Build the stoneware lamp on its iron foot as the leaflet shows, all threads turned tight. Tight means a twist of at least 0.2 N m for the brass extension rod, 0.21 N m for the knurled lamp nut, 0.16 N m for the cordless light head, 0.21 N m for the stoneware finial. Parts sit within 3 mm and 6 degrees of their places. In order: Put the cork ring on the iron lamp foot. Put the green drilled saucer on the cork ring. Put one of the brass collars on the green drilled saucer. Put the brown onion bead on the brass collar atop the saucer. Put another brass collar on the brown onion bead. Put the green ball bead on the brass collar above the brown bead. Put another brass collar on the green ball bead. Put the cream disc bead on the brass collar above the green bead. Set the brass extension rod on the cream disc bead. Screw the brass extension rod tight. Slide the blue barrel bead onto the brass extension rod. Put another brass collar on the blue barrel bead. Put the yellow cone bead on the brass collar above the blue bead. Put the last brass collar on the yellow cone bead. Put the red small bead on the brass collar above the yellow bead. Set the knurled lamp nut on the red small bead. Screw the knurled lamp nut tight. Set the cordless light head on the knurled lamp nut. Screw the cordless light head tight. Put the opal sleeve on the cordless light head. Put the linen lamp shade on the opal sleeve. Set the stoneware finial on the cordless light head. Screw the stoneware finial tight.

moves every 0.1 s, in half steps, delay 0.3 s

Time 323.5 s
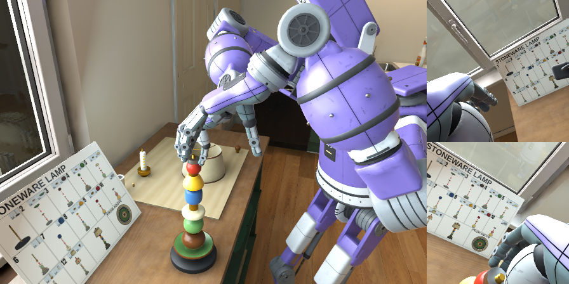C527 R493599420500600500408500538030t514522625i524567625m506568626r490543555e514527482 L509563366499600500600501491096t515512623i521394624m504394625r487393622e579569342

R502500501500392500500r500499506e487528593
R502504501501400498500i500501500r500499506
R500500500499408497500r500499505
R497498501497414498500r500499504
R497500501498420499500
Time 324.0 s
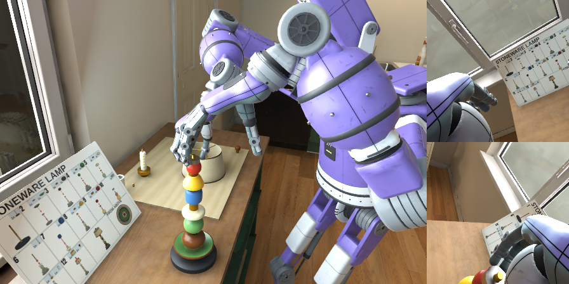C527 R494599420499600500420500440034t515521624i524570625m506571626r490541560e510530508 L509563366500600500600500491096t515512623i521394624m504394625r487393622e579569342

R500500500498420499500
R500500500498418499500
R497502501498414499500
R497502501500404500500
R500500500500398500500e487540424
